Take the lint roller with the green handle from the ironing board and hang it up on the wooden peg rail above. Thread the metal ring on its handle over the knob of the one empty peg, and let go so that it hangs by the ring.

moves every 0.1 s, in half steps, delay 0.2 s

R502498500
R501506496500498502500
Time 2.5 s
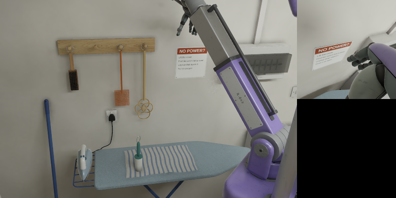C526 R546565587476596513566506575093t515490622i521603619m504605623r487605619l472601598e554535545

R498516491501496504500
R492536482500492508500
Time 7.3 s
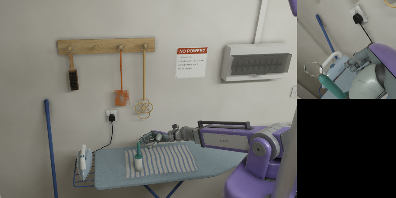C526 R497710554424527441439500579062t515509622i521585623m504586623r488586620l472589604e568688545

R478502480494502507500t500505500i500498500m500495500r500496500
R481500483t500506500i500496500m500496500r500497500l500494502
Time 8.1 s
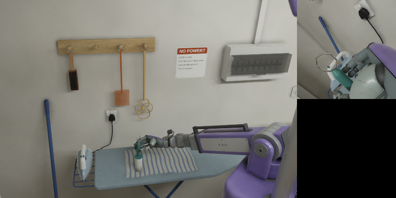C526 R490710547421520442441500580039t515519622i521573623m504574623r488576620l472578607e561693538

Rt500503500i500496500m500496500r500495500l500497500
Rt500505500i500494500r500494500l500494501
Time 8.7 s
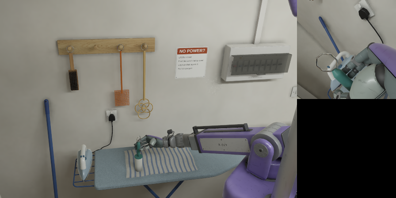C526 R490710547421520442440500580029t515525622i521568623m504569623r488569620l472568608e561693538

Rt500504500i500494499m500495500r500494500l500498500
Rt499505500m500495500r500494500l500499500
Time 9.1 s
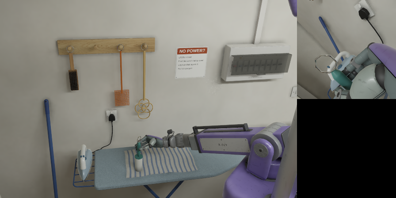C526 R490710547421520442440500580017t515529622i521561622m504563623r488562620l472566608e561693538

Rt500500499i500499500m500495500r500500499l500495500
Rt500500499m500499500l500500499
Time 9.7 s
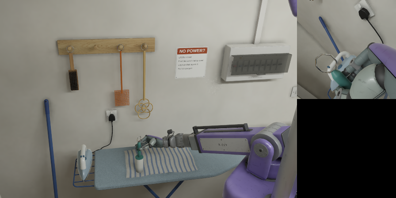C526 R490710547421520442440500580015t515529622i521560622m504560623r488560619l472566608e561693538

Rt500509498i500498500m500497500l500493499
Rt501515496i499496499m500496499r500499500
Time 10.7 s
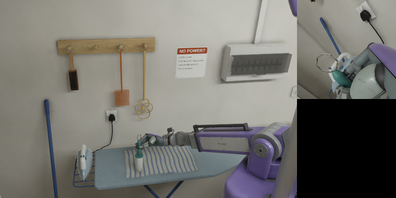C526 R490705547421520442440500580011t515531622i521558622m504558623r488559619l472555607e561688538

R502442500
R502458500
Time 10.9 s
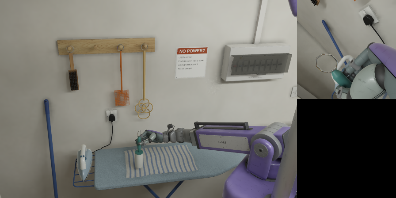C526 R490699547421520442440500580011t515531622i521558622m504558623r488559619l472555607e562683537

R500474500
hold
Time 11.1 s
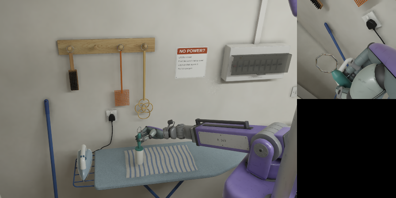C526 R490694547421520442440500580011t515531622i521558622m504558623r488559619l472555607e562679537

hold
hold
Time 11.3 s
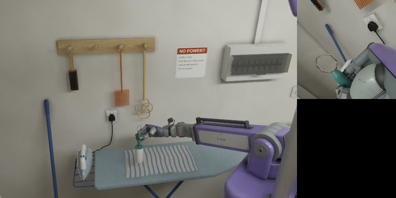C526 R490693547421520442440500580011t515531622i521558622m504558623r488559619l472555607e562678537

R491494502500504502500
R478484505501510504500
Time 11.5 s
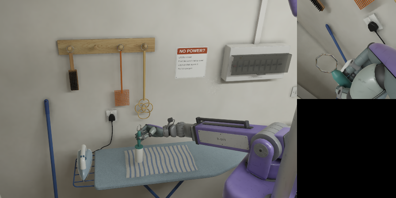C526 R490693547421520442440500580011t515531622i521558622m504558623r488559619l472555607e562678537

R459470509503518505500
R444454511505524505500
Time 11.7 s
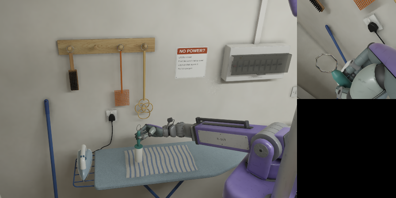C526 R488692548420520443442500581011t515531622i521558622m504558623r488559619l472555607e562678537

R431436512504530507500
R427424514504532507500
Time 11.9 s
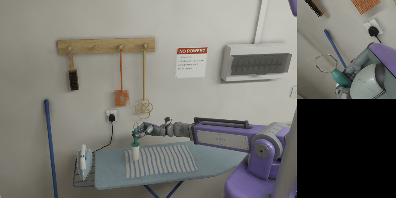C526 R482688549415519451449497586011t515531622i521558622m504558623r488559619l472555607e556675534

R427412512504534507500
R432406511505534505500
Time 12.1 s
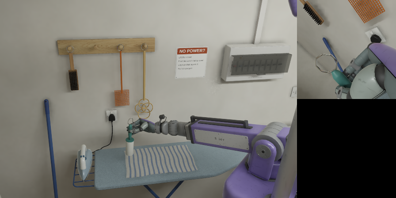C526 R474681551410518460459494591011t515531622i521558622m504558623r488559619l472555607e550670530

R439400506503532505500
R444396503503530505500
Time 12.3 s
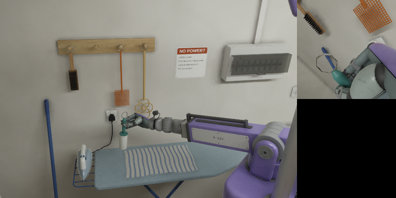C526 R467672552406517471469492595011t515531622i521558622m504558623r488559619l472555607e543664527

R448390502501530502500
R451388501500528500500
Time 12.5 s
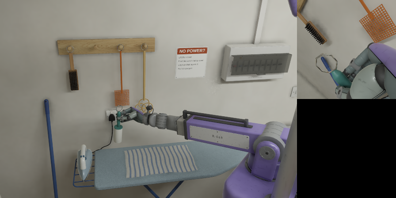C526 R462664553404516478477491597011t515531622i521558622m504558623r488559619l472555607e540661525

R457386500498526500500
R459382499498524500500t500515495i500494498m500494497r500499500
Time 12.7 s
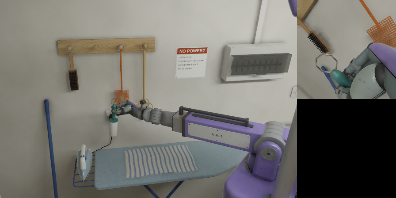C526 R455652553402516491489491599011t515531622i521558622m504558623r488559619l472555607e531649519

R463384501498524500500
R464384504496522499500
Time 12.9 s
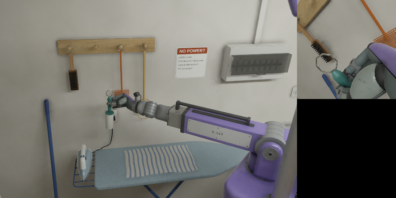C526 R452643553401517497495491600011t515531622i521558622m504558623r488559619l472555607e527644517

R465388508496522499500
R464388514497522497500
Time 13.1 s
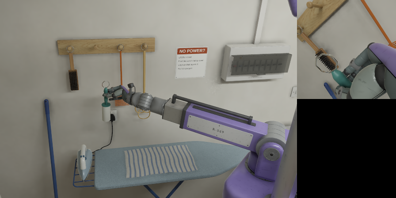C526 R447629554402518506505493600011t515531622i521558622m504558623r487559619l472555607e519629514

R463390524497522497500
R462394530497520497500
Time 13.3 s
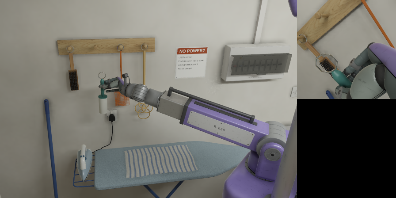C526 R443618555403519513512494599011t515531622i521558622m504558623r487559619l472555607e512619512

R464408539499518498500
R470424540500516500500
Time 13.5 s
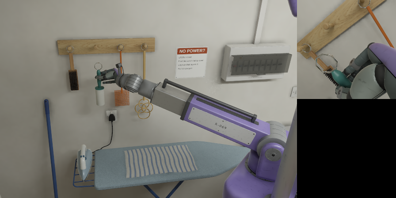C526 R440610557404521519518495598011t515531622i521558622m504558623r487559619l472555607e509614512

R477446536500512500500
R486466525500508500500
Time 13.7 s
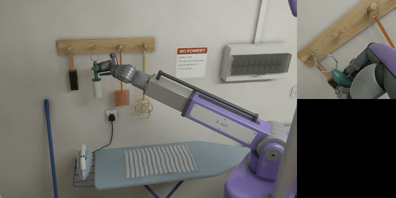C526 R436600562406522525525495597011t515531622i521558622m504558623r487559619l472555607e499602515

R497484514
R503492507
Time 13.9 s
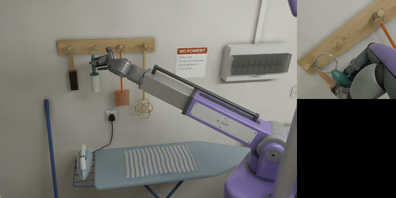C526 R434597565407522528528495596011t515531622i521558622m504558623r487559619l472555607e496598516

hold
hold
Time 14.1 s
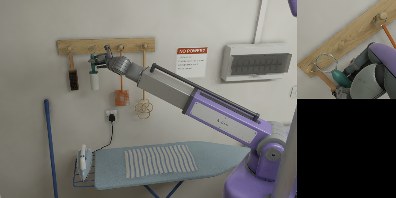C526 R433596566407522529528495596011t515531622i521558622m504558623r487559619l472555607e496598517

hold
hold
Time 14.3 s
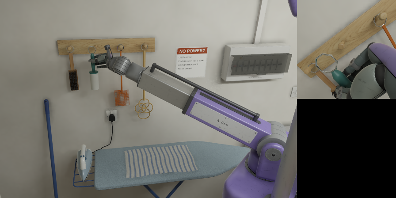C526 R433596566407522529528495596011t515531622i521558622m504558623r487559619l472555607e496598517

Rr500498499
R506496501
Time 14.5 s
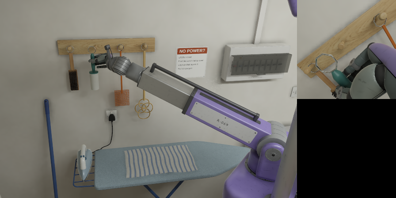C526 R433596566407522529528495596011t515531622i521558622m504558623r487559619l472555607e496598517

hold
hold
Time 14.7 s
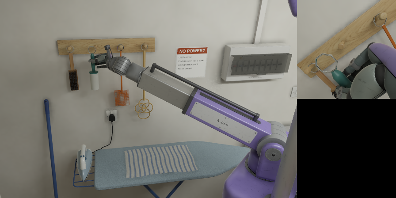C526 R433596566407522529528495596011t515531622i521558622m504558623r487558619l472555607e496598517

hold
R505500514r501500500
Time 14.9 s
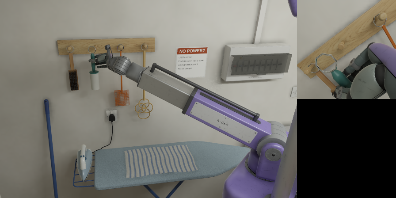C526 R434596566407522529528495596011t515531622i521558622m504558623r487558619l472555607e496598517

R508504529
R507508547
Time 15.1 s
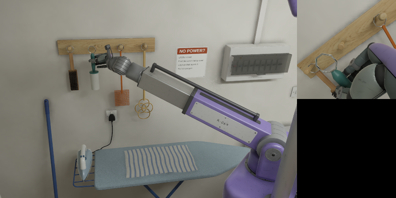C526 R434596566407522529528495596011t515531622i521558622m504558623r487558619l472555607e496598517

R507508555500502502500
R505508559
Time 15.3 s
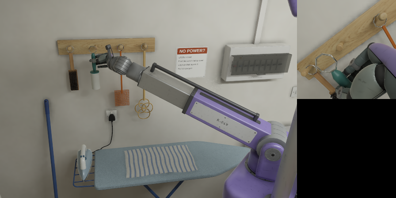C526 R434597571407522529528495596011t515531622i521558622m504558623r488559619l472555607e496599521

R506506555
R504504544
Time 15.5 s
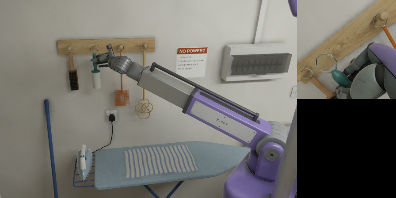C526 R434598577407521529529496596011t515531622i521558622m504558623r488559619l472555607e496600526

R502502533500502500500
R500502527
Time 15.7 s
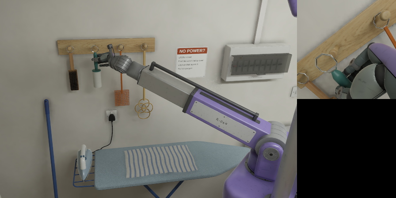C526 R434599582407521529529496596011t515531622i521558622m504558623r488559619l472555607e496600530

R500500527
R500500527
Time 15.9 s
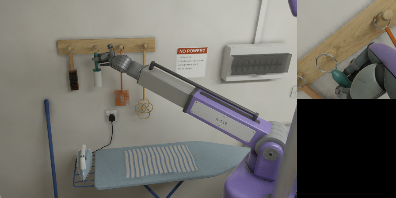C526 R434599584407522530530495595011t515531622i521558622m504558623r488559619l472555607e495600532

R500500527
R500500527
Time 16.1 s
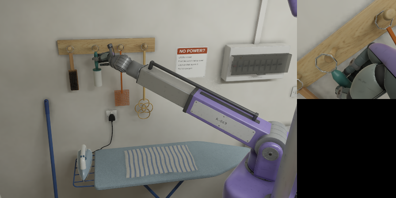C526 R433599587407522530530496595011t515531622i521558622m504558623r488559619l472555607e494601535

R500500527
R500500527
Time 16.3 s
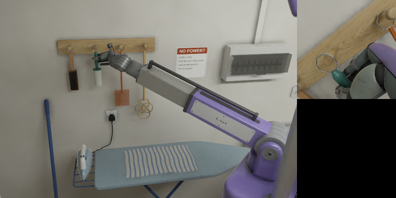C526 R433600589407522530530495595011t515531622i521558622m504558623r488559619l472555607e494601536

R500500527
R498502526
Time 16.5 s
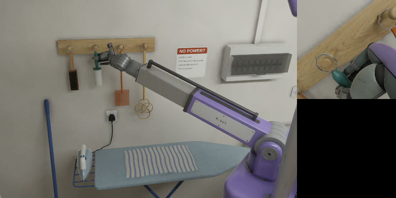C526 R432600592407522530530495595011t515531622i521558622m504558623r488559619l472555607e493601540

R498504524
R499508520
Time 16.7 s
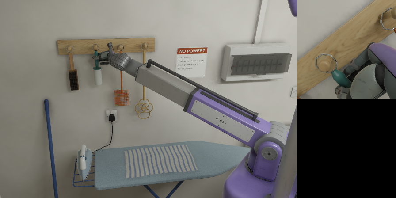C526 R432600595407522530530495595011t515531622i521558622m504558623r488559619l472555607e493601541

R503512515t501516495i500495499r499500500
hold
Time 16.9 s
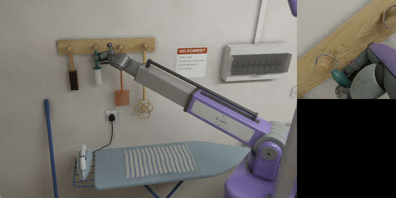C526 R431601597407522530530496595011t515531622i521558622m504558623r488559619l472555607e492602544

R503502503
hold
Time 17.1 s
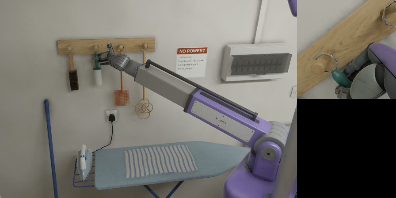C526 R431603598407522530530495595011t515531622i521558622m504558623r487559619l472555607e492603545

hold
R504498499t500508498i500497500m500497499
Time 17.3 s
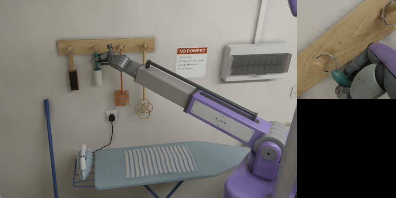C526 R431603598407522530530495595011t515531622i521558622m504558623r487559619l472555607e492603545

Rt499500500i500499500m500499500
Rt500499500i500501500m500501500r500501500l500501500
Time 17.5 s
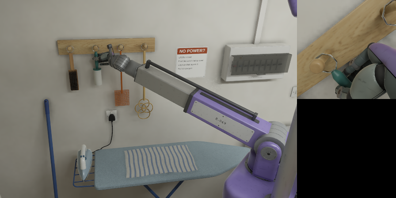C526 R431603598407522530530495595012t515531622i522558622m504558623r487559619l472555607e492603545

hold
Rt500500499i500501500m500501499r500502500l500502500
